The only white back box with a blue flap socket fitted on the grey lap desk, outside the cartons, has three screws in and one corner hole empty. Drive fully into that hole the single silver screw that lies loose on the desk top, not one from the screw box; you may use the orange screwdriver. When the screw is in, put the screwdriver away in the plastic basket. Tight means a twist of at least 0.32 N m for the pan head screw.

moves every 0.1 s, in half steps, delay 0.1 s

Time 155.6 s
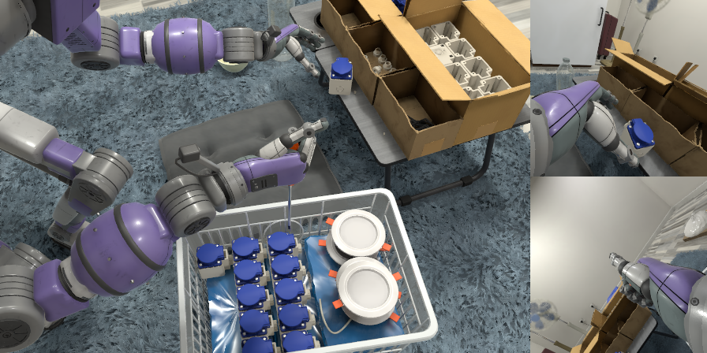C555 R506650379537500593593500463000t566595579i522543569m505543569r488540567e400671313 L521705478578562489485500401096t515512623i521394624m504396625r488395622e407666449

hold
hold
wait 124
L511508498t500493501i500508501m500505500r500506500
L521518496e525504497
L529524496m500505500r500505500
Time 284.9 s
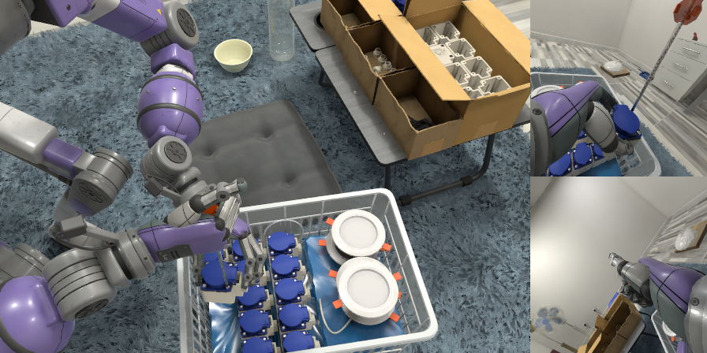C555 R480636344542497591591498458000t567594579i522543569m505542568r488540566e373671293 L473697334501562422400500498064t515495625i521421625m504412625r487417621e441663445

R509506496500524502500 L493498496500468498500e453536463
Rm500502495r500501496 L496498499500482500500e476518480
hold
hold
hold
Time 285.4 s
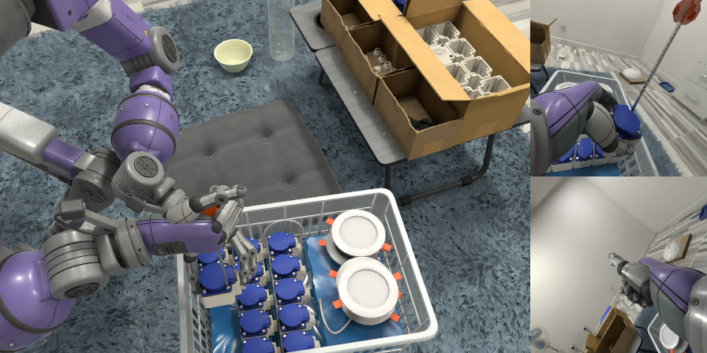C555 R482636343553497585585498447000t567594579i522542569m505541568r488540566e371674303 L473697334516563424402500480064t515495625i521421625m504412625r487417621e435667440

Rm500502495 Le522492501
Le543484499
Le551482499
Le548482496
R500504500499504504500 L498498500500490500500e526496485
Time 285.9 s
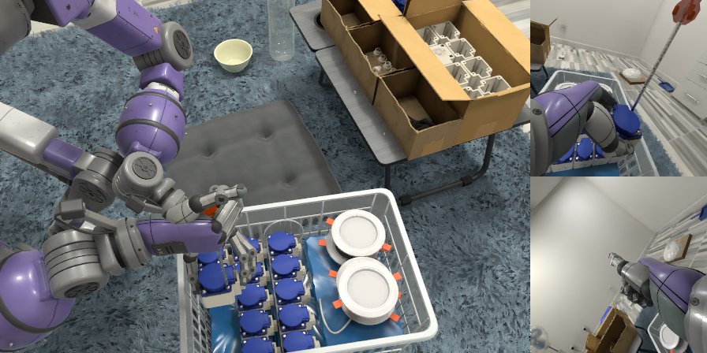C555 R482636343553497585585498447000t567594579i522542569m505541568r488540565e371675303 L473697334516563424402501480064t515495625i521421625m504412625r487417621e444664440

R500504500499506504500 L494496499500478500500e492516470
R502506498500508502500 L493498496500470500500
R502506498500508502500 L493498494500466500500
R502506498500508502500 L493498494500466500500
R502506498499508504500 L493496494500466500500e464526447
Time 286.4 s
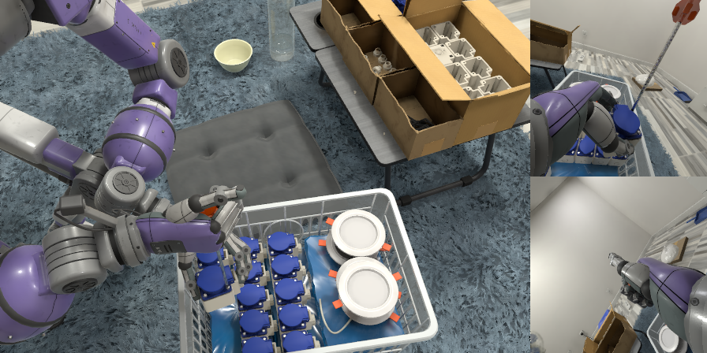C555 R483636343557497582582498443000t567594579i522542569m505541567r488540565e371676307 L471697333534563430409501458064t515495625i521421625m504412625r487417621e438670430

R504506499499508504500 L495496495500468500500e470522448
R502506500500508502500 L495498495500468500500e479518446
R502506500 L495498495500476500500
L498496498500488500500
hold
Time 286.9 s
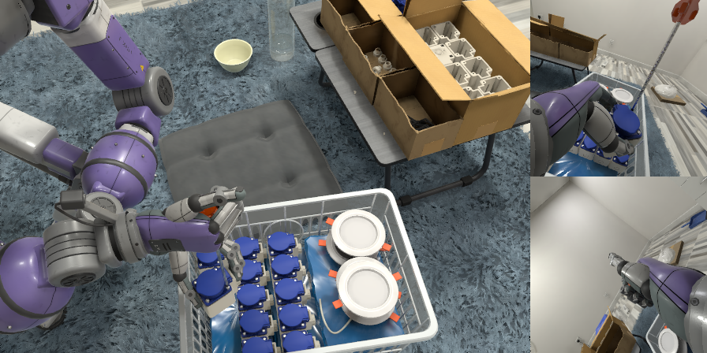C555 R483636343560497580580498440000t567594579i522542569m505541567r488540565e370676311 L471697332548563438420501440064t515495625i521421625m504412625r487417621e433674420

hold
Rt499501501i501501496m500501495r500501496
Ri500502498m500503498r500502499
Rt497502500i500505505m500506507r500506507
Rt495503500i500510511m500510514r500510513
Ri501512511m500512515r499512514
Rt494503500i501511508m500511512r499510510 Lt505461494
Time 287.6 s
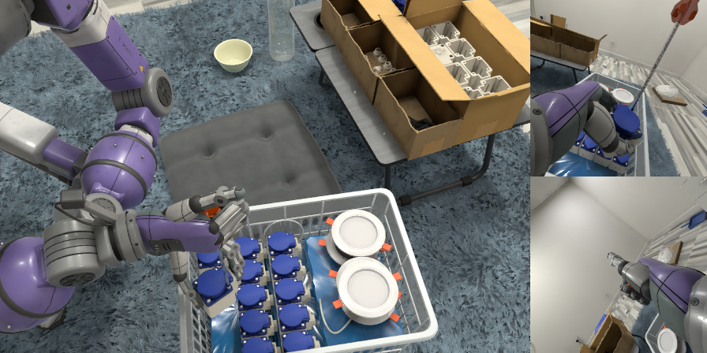C555 R483636343561498580580499439000t568594580i522550579m505550581r488548578e370676312 L471697332548563439421501439064t517495625i521420625m504412625r487418621e433674420

Rt494503500i500508504r500507506
Rt494503500i500505502r500502502 Lt501461493
Rm500501500r500499499
Ri500501500
Rt498501500i500499499
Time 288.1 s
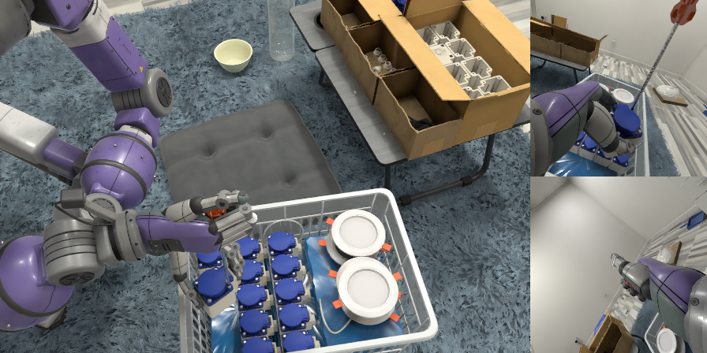C555 R483636342561498579579499439000t563596580i522559584m505556586r488553582e370676312 L471697332548563439421501439064t517495625i521420625m503412625r487418621e433674419

Ri500498499r500499499
Rt499500500i500498499
Ri500498499r500499499 Lt501461494r501504500
R499502504502494500500i500498499 L502498502498510500500
R495502503502486500500t501500500e503494466 L505498505498526500500e531482544
R491502504500476500500t500501500i500498499r500500499e507488438 L510500510500544500500
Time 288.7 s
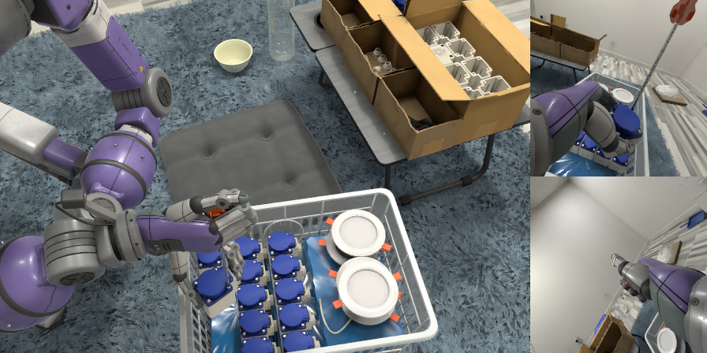C555 R483636343559498581581499441000t562596580i523556583m505556586r488552581e370676309 L471697332545562436418501443064t516495625i521420625m503412625r487418621e436672424

R489500506500468500500t501500500e512476406 L514500511500560500500
R486500507500462500500i500499498e520460381 L516498512500570500500
R485500505500462500500e524444372 L518498512500572500500
R483500502500462500500e528430373 L518498510500572502500t501461494
R484500500502462500500e531422384 L521498507500574502500
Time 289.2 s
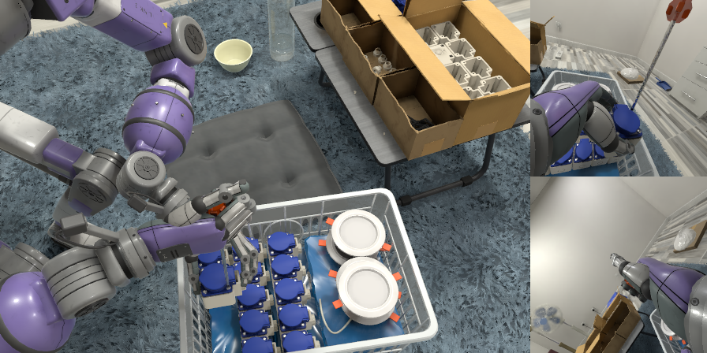C555 R478636345532499595595499468000t564596580i522555581m505556586r488552580e375665281 L473697334504563422400501496064t516495625i521420625m503412625r487418622e455654445

R486500497502462502500r500500501e531432417 L520500504500574502500
R487500495500464502500e526464465 L520498500500572502500
R484498497500462500500e523494497 L521496498500570500500
R484498499502462498500i500500501e524508511 L523498497500568500500
R486498499502464498500i500500501 L522498495500568500500
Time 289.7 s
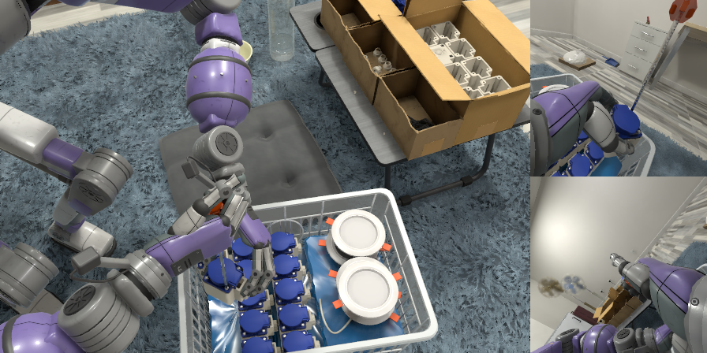C555 R473637345499499600600500501000t565596580i522555581m505556586r488552581e382656271 L476697334455562436418500557064t515495625i521421625m504412625r487418622e475633444

R486498497502464500500 L523498491500568500500
R485500495502462500500 L521498488500570500500
R485500493500462500500t499500500i500500499 L519498486502572500500
R485500493500462500500 L516498483502574500500
R487500493500464500500 L512500482502572500500
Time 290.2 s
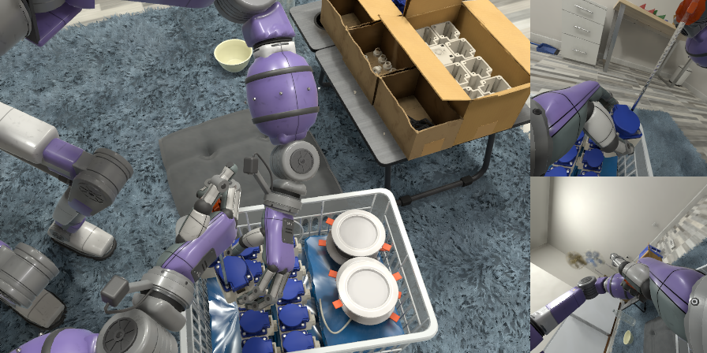C555 R468636343466498594594499534000t564596580i522555582m505556586r488552581e392656273 L480697333425562475468500595064t515495625i521421625m504412625r487418622e488622416

R489500494500466500500 L508500483502564500500
R493500494500474500500 L503500486502550500500
R495500495500482502500 L500498490500534500500t501461494m501511499r501504499
hold
hold
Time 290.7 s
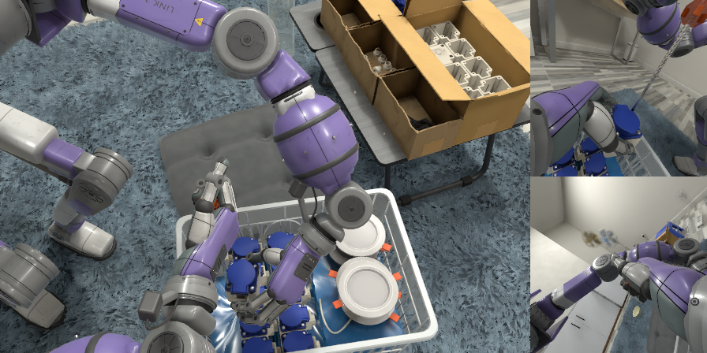C555 R465636341445498583583500555000t564595580i522555582m505556586r488552581e400653275 L481697331422562510513499599064t515495625i521421625m504412626r487417621e485626394

hold
R500500500
Rm500493488
hold
Rm500494488
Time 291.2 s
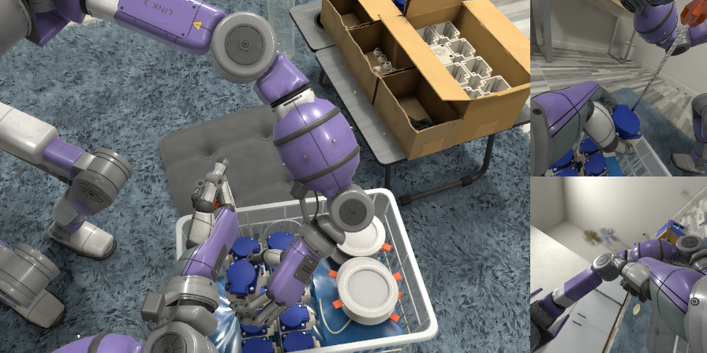C555 R465636341445498583583500555000t564595580i522555582m505551578r488552581e400653275 L481697331422562510513499599064t514495625i521421625m504412626r488417621e485626394

Rm500501500
Ri500499499m500500499r500499499
Ri500499498m500500499r500499498
Ri500499497m500500498
Ri500498497m500500497r500499497
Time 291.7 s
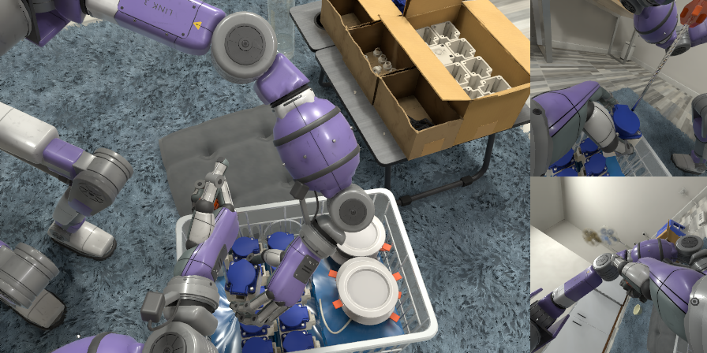C555 R465636341445498583583500555000t564595580i522554581m505549576r488551580e400653275 L481697331422562510513499599064t514495625i521421625m504412626r488417621e485626394

Ri500499497r500499497
Ri500499497m500499496r500499497 Lt503461494i499521496
Ri500499497r500499497
Ri500499497r500499497
Ri500499497m500499496r500499497
Ri500499497r500499497
R502500502500504500500i500499497
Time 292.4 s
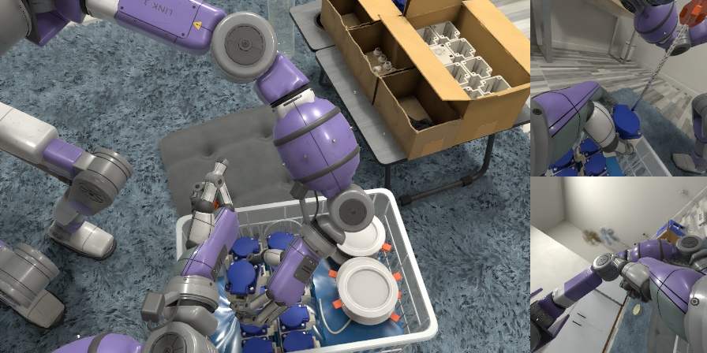C555 R465636341445498583583500555000t564595580i522552578m505548574r488549575e400653275 L481697331422562510513499599064t515495625i521420625m504412626r487417621e485626394

R503500503500512500500i500499497m500500496r500499497
R507502506500524500500i500499497m500500496
R510502508500534500500i500499497
R512502509500540500500i500499497m500500496r500499497
R515504507500542500500
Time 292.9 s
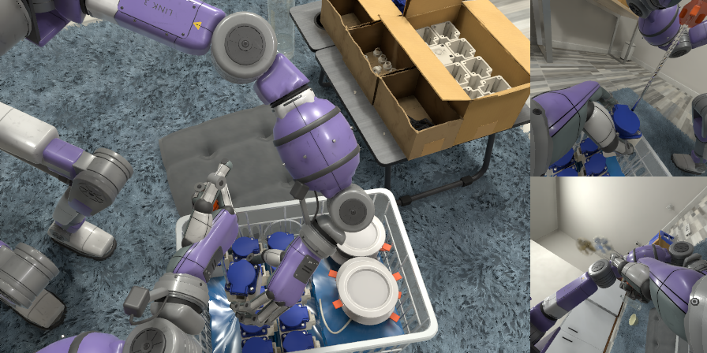C555 R468636343462498592593500538000t565595580i522550577m505546573r488548574e391656274 L481697331422562510513499599064t515495625i520420625m504412626r487417621e485626394

R515504505500542500500i500499497m500500496e454504488 Lt504461493m500512498r501504500
R517504506500542500500i500499497m500500496r500499497
R518502504500544500500t500501500m500500496
R518502504500544502500i500499496m500500496
R514502501500538500500m500500496r500500497 Lt507462494m500512498
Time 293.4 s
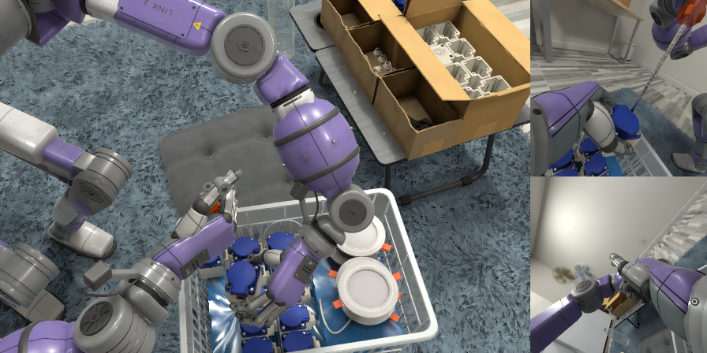C555 R473637345499498600600499501000t567594580i522548576m505544571r488546573e381656270 L481697331422562511513499599064t513495624i520420625m504411626r488416621e485626393

R512502501500530500500
R508502500500520500500i500500496m500500496r500500497
Rr500500497
R500504498500504500500i500500496m500500496
Ri500500496r500500497
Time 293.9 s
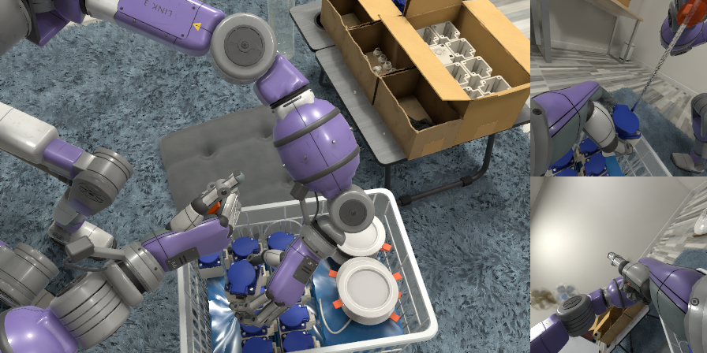C555 R476636345517498598599499483000t569593579i522547574m505543570r488545572e380653267 L481697331422562511513499599064t514495625i520420625m504411626r488416621e485626393

Rm500500496
R504504501500506500500i501500496r500500497
R508504502500518500500m500501496 Lt507462493
R510504500500526500500i500500496m500501496r500500497
R515504495500534502500i500500496m500501496r500500497
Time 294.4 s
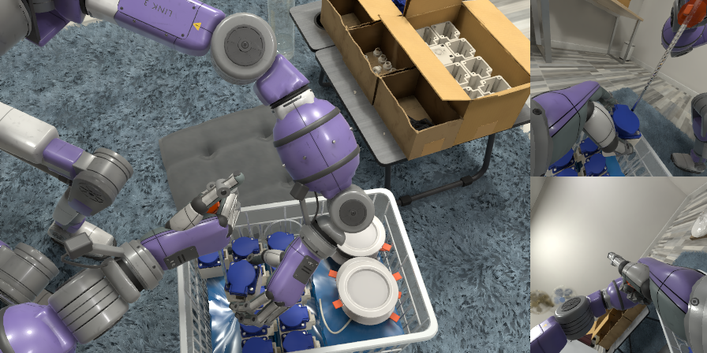C555 R477636346524498597597498475000t569593579i522545574m505542568r488544571e377659273 L481697331422562511513499599064t514495624i520420625m504411626r488416621e485626393

R518504494500538502500i500500496m500501496r500500497
R518504494502542500500i500500496m500501496r500500497
R516504493502542500500r500500497
R512506492500530502500i500500496m500501496r500500497e482534613 Lt510462494
Rr500501497
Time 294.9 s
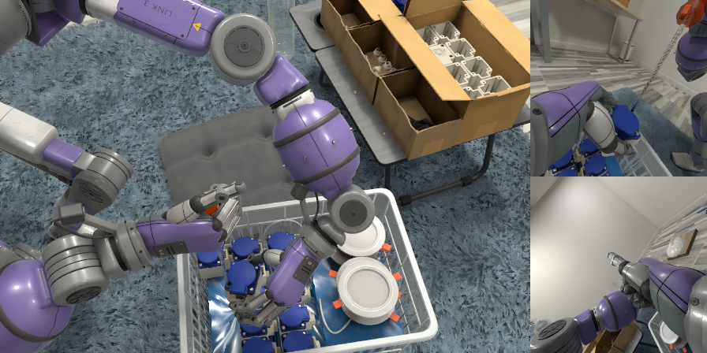C555 R482636344553498585585499447000t569594579i522543571m505540565r488541568e371675304 L481697331422562511514499599064t513495624i521420625m504411626r488416621e485627393

Ri500501496m501501496r500501497
Ri500501496r500501497
R502504500502504500500m500501496r500501497
R502506498502508500500i501501496r500501497
R505506497500512502500m500501496r500501497
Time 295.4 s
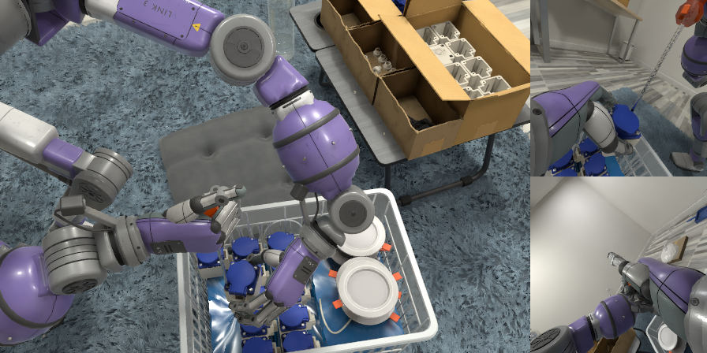C555 R482636343556497583583499444000t569594579i522541569m505539563r488540566e371675307 L481697331422562512514499599064t514495624i521420625m504411626r488416621e485627393

R507506497500516502500i500501496r500501497
R507506497500516502500i500501496m500502496r500501497 Lt510462493m499512498r500504500
R504506499500512502500i500501496r500501497
Ri500501496m500502496r500501497
Ri500501496r500501497
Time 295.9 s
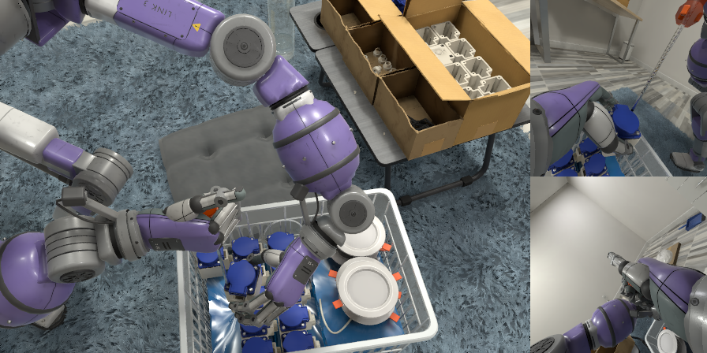C555 R484636343563498578578499437000t570593579i522539568m505538562r488538564e370677315 L481697331422562512514499599064t514495624i521420625m503411626r488416622e485627393

Rr500501497
Ri501502495m501502496r500501496
L502498502500484500500
Ri501502495 L501498506500470500500
Rm500502496 L502498511500460500500
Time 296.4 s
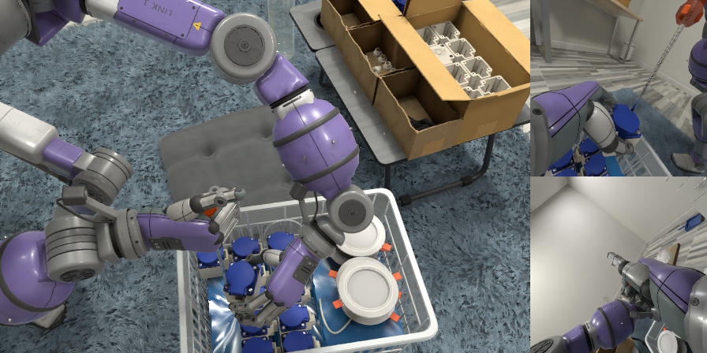C555 R484636343563497578578499437000t570593579i522538567m505537560r488537563e370677315 L480697331422562507508500600064t515494624i521420625m503411626r488416622e487625399

Ri500502496m500502496r500501496 L500498510502458500500
Ri500502496m500502496 L497496512502458500500
Ri500502495 L498496510500458500500t512462494i499522495
Rm501502496r500502496 L498496508500468500500
hold
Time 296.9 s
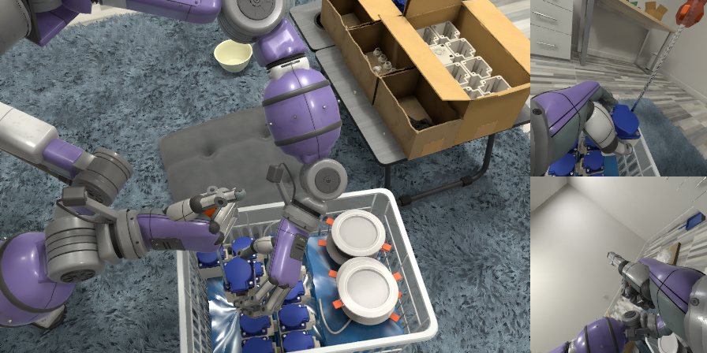C555 R484636343562497578578499438000t570593579i522537565m505536557r488535560e370677314 L480697333424562481475500597064t513494624i521420625m503411626r488416622e488622417

Ri501502495
R500508498r500502496
hold
R496508501500492502500
R490508506500478502500
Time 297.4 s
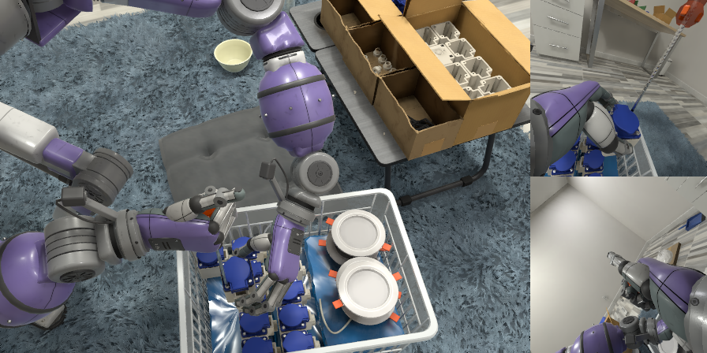C555 R483636343560497580580499440000t570593579i522536564m505535557r488535559e370676311 L479697333424562479473500596064t514495624i520420625m503411625r488416622e488622417

R489506506500468502500
R487506505500464502500
R485506505500464502500 Lr500504499
R485506503501464504500 Lt504462494m501511499
R490506498501476504500
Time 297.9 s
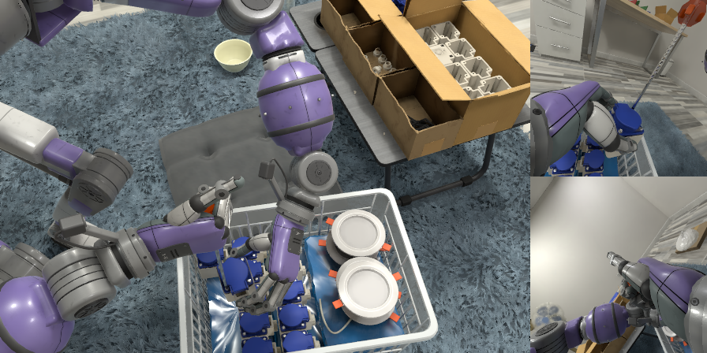C555 R478636345531498595595498469000t571593579i522536564m505535557r488535559e376663279 L480697333425562478472499596063t523494625i520419625m502413625r486419621e488622418

Rt494503501 Lt499462494i501524496m502510499r501503500
Lt498462493i501524495
Lt497462493
hold
R500502500 Lt498462493m501511498
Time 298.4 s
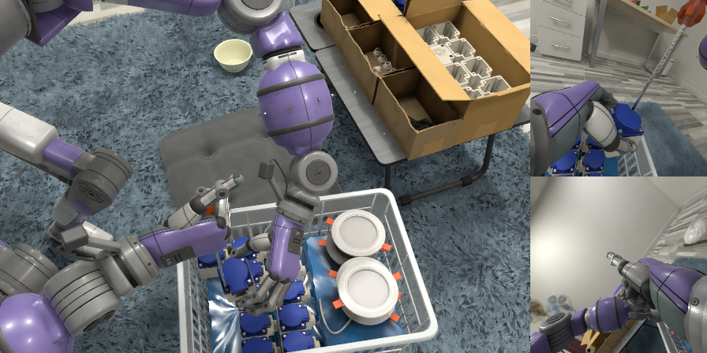C555 R478636345528498596596498472000t571593579i522536564m505535557r488535559e377660274 L480697333425562478472499596064t519494625i521419626m503412626r487418621e488622418

R500496500
R500486500 Lt498463493r501504500
R500476500502500502500
R498464498
R499454496
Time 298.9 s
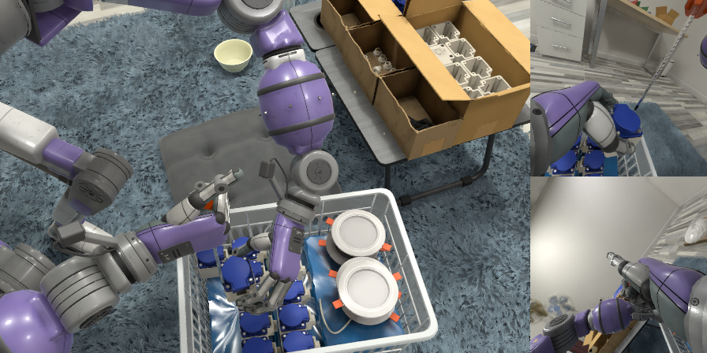C555 R478631345528498596596499472000t571593579i522536564m505535557r488535559e378661276 L480697333424562478472499596064t517495624i521420625m504412625r487417621e488622418

R496448491
R495450487 Lt500462494i499522496m501511499r500504500
R496468491
R498486498
R500498500
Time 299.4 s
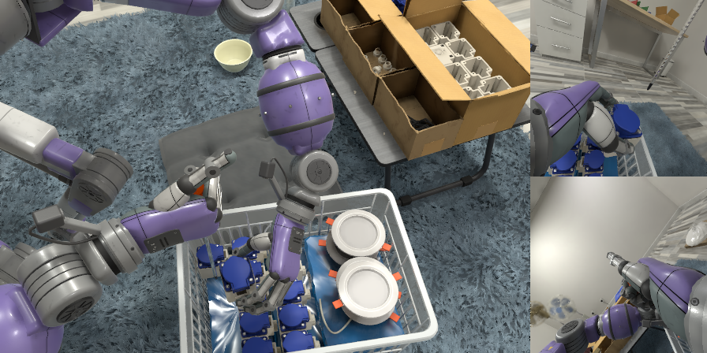C555 R477622343528498596596500472000t571593579i522536564m505535557r488535559e381660275 L480697333424562478472499596064t516495624i521420625m504412625r487417622e488622418

hold
L502500500
L504500511500492500500
L507498524500480500500
L513496542500466500500
L519494555500454498500
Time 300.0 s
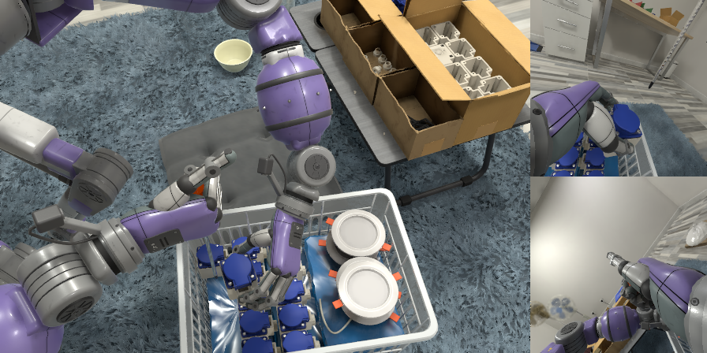C555 R477622343528498596596499472000t571593579i522536564m505535557r488535559e380660275 L481697336427562471462499593064t516495624i521420625m504412626r487417622e486621427

L520494566498446500500
L520494570498442500500
L517496563500446500500
L515496552500454500500
L513498546500460500500
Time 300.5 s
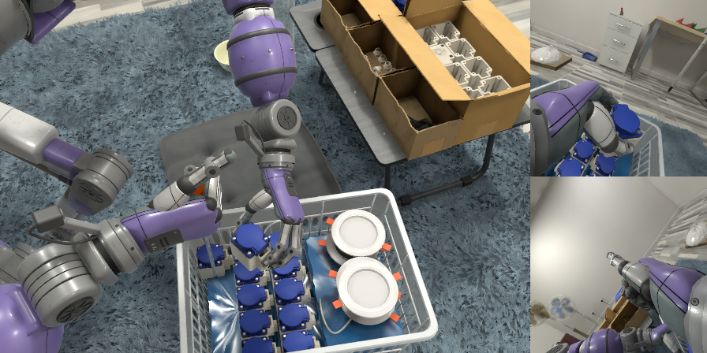C555 R477622343528498596596499472000t571593579i522536564m505535557r488535559e380660275 L487695351449562440424500565064t515495624i521420625m504412626r487417622e472624454

Re503482478 L509498533500474500500
Re505466460
Re504458456 Lt500462494r501504499
R500502500498498500500e504464464 L502498502498496500500
R500508500496498499500e504472474 L504498517498484500500
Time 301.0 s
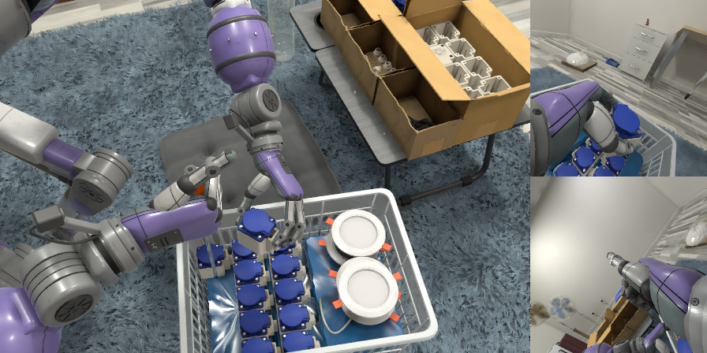C555 R477622343527498596596499472000t571593579i522536564m505535557r488535559e381652267 L489695356460562433414500552064t515495624i521420625m504412626r487417621e466627460

R500514502494496499500e502482482 L508498530500472502500
R499516504493496496500e503484486 L509498535500468500500
R499522506489494495500e504478482 L510498537500466500500
R500530508487490493500 L513498542500464500500
R500538508485488493500 L514498546498460500500
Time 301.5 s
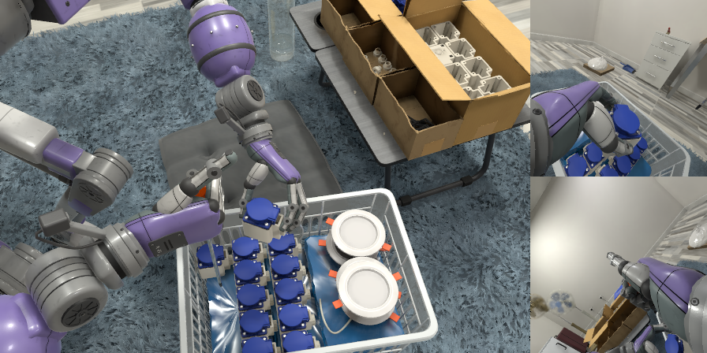C555 R476626344523504597597495477000t571593579i522536564m505535557r488535559e383646262 L492694364478562425404500528064t514495624i521420625m504412626r488417621e449635469

R500546508481488492500 L516498550498454500500e397552514
R499552512478486489500 L519500562500446498500t503462494e383560503
R501558515474484488500 L524502569500440498500e382562488
R502560511474484488500 L525504571500440500500
R499562512474484488500 L527506573498438500500
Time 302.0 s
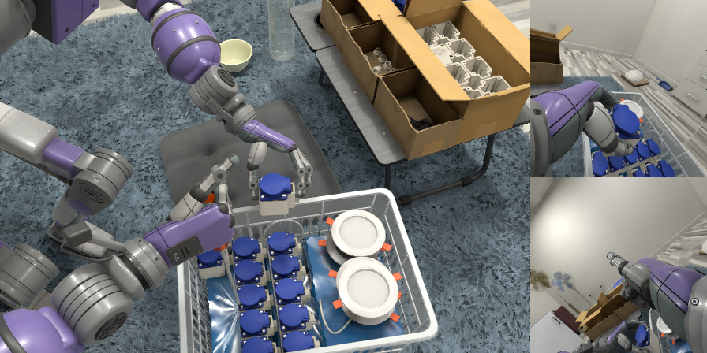C555 R476640347512520597598482491000t571593579i522536564m505535557r488535559e394626253 L499694379514562423402500483064t514495624i521420625m504412626r488417621e421648469

R497562514473484490500 L527510573498438500500
R497564516472482490500 L527512573500438500500e419562431
R499560514474482488500 L530512570500440500500e441558424
R501560515474484488500 L532514568500440498500e459556417
R499560516474484488500 L534518571498438498500e474552414
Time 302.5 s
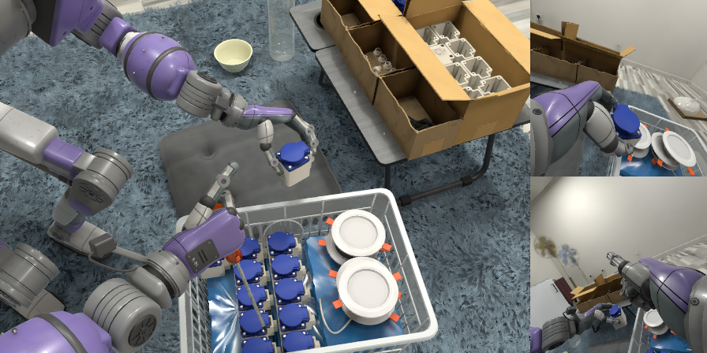C555 R476658350501541591595472511000t571593579i522536564m505535557r488535559e406617255 L508697400552562442425500434064t514495624i521420625m504412626r488417621e402663453

R499560516474484488500 L536518571498438498500t504462494e493550410
R499560516474484488500 L538518570500438500500e512546408
R500560516474484488500 L538518570500438500500e534538421
R499560516474484488500 L538518568500440500500e552528442
R499560516474484488500 L540518568498440500500e566524449
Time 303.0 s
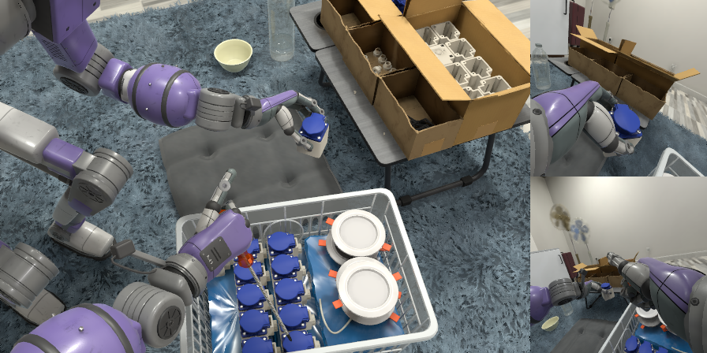C555 R475674354494561579589467532000t571593579i522536564m505535557r488535559e416616262 L518702422575562479472501404064t515495625i521420625m504412626r488417621e406673434

R499560516474484488500 L544516569498440498500e579518450
R499560516474484488500 L547518566500444498500e586510451
R498562518474484488500 L552520563500450500500e594502455
R498562518474484488500 L554522553500462500500e590496464
R499560516474484488500 L551522538500476500500
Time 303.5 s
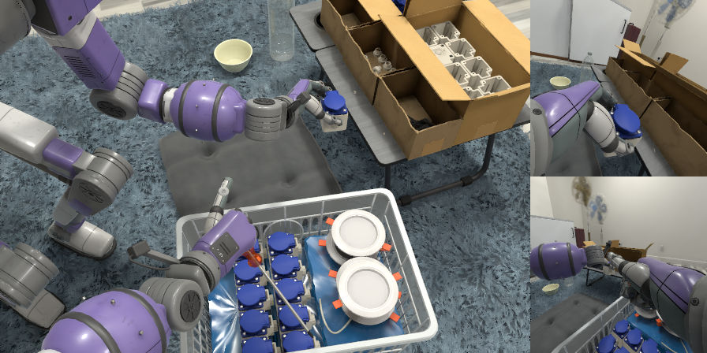C555 R475692358491578561579468552000t571593579i522536564m505535557r488535559e425619270 L530708441577561517521500402064t516495625i521420625m504412626r488417621e427675422

R497560516474484488500 L549522529500486500500
R497558516476484489500 L546520522500494500500
R497552516480486489500 L543518518500496500500
R500538510483490492500 L536516514
R499524506489494495500 L527512510
